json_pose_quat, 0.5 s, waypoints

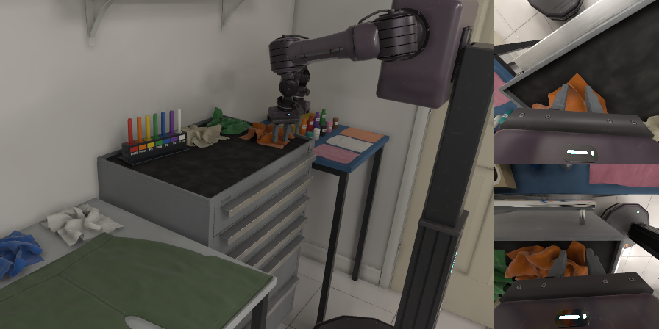R 525 -195 993, -1 12 -99, -100 -10 0, 38. L 502 -65 994, 10 -6 -99, 55 84 0, 32. Base. Camera -232 1336 1545, 49 -78 -39, -83 -55 7
{"right": {"position": [0.525, -0.195, 0.993], "rotation": [0.040, -0.739, 0.671, 0.043], "gripper": 0.038}, "left": {"position": [0.502, -0.065, 0.994], "rotation": [0.058, 0.286, 0.956, -0.016], "gripper": 0.032}, "base": [0.000, 0.000, 0.000]}

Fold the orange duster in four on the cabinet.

{"right": {"position": [0.525, -0.195, 0.975], "rotation": [0.041, -0.739, 0.671, 0.043]}, "left": {"position": [0.500, -0.063, 0.974], "rotation": [0.058, 0.279, 0.958, -0.016]}}
